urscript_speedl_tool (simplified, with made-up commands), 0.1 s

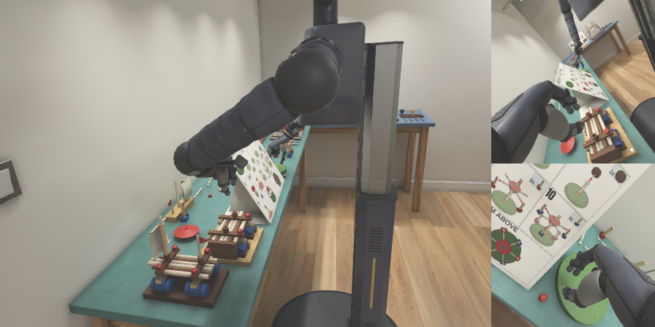R 115 539 1522, -3 100 1, -99 -3 10, 27, tips 15 26 124, 24 68 126, 7 68 125, -10 40 66, -22 39 59. L -71 352 822, 10 92 38, -23 39 -89, 20, tips 15 -29 125, 23 -64 125, 7 -65 125, -10 -40 66, -21 -39 60. Base. Camera 620, -2 33 94, 100 7 0

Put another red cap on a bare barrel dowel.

right: speedl(in_tool([0.043, -0.090, 0.044, 0.08, 0.02, -0.37]), a=5)
right: rq_move(182)
right: set_thumb([0.000, 0.000, 0.000])
right: set_index([0.000, 0.000, 0.000])
right: set_middle([0.000, 0.000, 0.000])
right: set_ring([0.000, 0.000, 0.000])
right: set_little([0.000, 0.000, 0.000])
left: speedl(in_tool([0.000, 0.000, 0.000, 0.00, 0.00, 0.00]), a=5)
left: rq_move(201)
left: set_thumb([0.000, 0.000, 0.000])
left: set_index([0.000, 0.000, 0.000])
left: set_middle([0.000, 0.000, 0.000])
left: set_ring([0.000, 0.000, 0.000])
left: set_little([0.000, 0.000, 0.000])
set_base([0.000, 0.000, 0.00])
